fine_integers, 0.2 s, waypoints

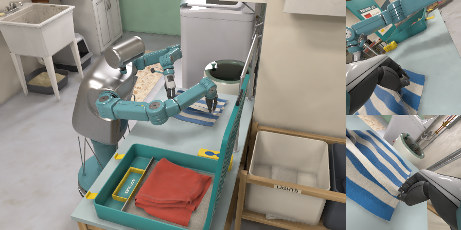R 681 -88 871, -1 -7 -100, 32 95 -7, 0, tips 16 43 123, 22 57 126, 4 54 124. L 441 2 870, -3 -14 -99, -46 88 -11, 0, tips 15 -41 123, 21 -52 125, 4 -54 125. Base. Camera 733 -1589 1893, -14 81 -57, 99 15 -4
68140,-8811,87089,-5053,-30963,1091,0,1588,4315,12289,2233,5652,12560,411,5394,12438,44130,162,87028,7297,-29854,1966,0,1519,-4109,12338,2050,-5217,12517,366,-5414,12489,0,0,0

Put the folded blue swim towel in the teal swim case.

68195,-8814,87051,-5053,-30970,1159,0,1932,7273,10690,1915,3266,11389,472,4436,11933,44123,175,86988,7499,-29812,1966,0,2012,-7243,10706,1883,-2983,11369,524,-4225,11868,0,-3,0
